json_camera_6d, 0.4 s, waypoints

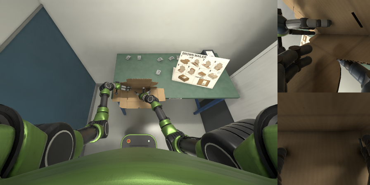R 39 -9 1016, -2 -35 93, 100 -9 -1, 126, tips 0 -77 144, 12 74 147, -12 75 146. L -94 -53 967, 90 6 44, -38 -40 84, 43, tips 0 32 145, 12 -28 145, -12 -28 145. Base. Head 0 62. Camera 913, 0 -47 -88
{"right": {"position": [0.039, -0.009, 1.016], "rotation": [-0.082, -0.931, -0.355, 0.996, -0.086, -0.006], "gripper": 0.126, "thumb": [0.000, -0.077, 0.144], "index": [0.012, 0.074, 0.147], "middle": [-0.012, 0.075, 0.146]}, "left": {"position": [-0.094, -0.053, 0.967], "rotation": [-0.224, 0.917, 0.331, -0.383, -0.395, 0.835], "gripper": 0.043, "thumb": [0.000, 0.032, 0.145], "index": [0.012, -0.028, 0.145], "middle": [-0.012, -0.028, 0.145]}, "base": [0.000, 0.000, 0.000], "head": [0.000, 1.082]}

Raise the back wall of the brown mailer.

{"right": {"position": [0.040, -0.003, 1.025], "rotation": [-0.101, -0.935, -0.339, 0.995, -0.093, -0.040], "gripper": 0.118, "thumb": [0.000, -0.068, 0.148], "index": [0.012, 0.073, 0.147], "middle": [-0.012, 0.071, 0.148]}, "left": {"position": [-0.098, -0.103, 1.013], "rotation": [-0.140, 0.989, 0.049, -0.524, -0.116, 0.844], "gripper": 0.047, "thumb": [0.000, 0.034, 0.146], "index": [0.012, -0.030, 0.147], "middle": [-0.012, -0.031, 0.147]}, "base": [0.000, 0.000, 0.000], "head": [0.000, 1.082]}
